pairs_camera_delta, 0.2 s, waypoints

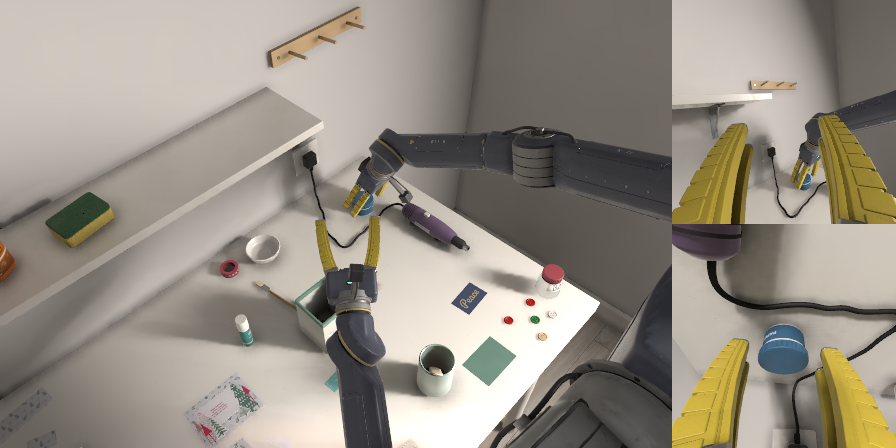R 72 -66 1456, -24 45 86, -67 56 -48, 81. L 23 -1 1029, -5 -91 40, 100 -7 -3, 80. Camera 1068, -6 -68 -73

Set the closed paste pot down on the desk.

R: position x=+7 y=-11 z=-22 rotation rx=-0.1 ry=+0.1 rz=+0.0 grip=-1 | L: position x=+0 y=+0 z=+0 grip=-1
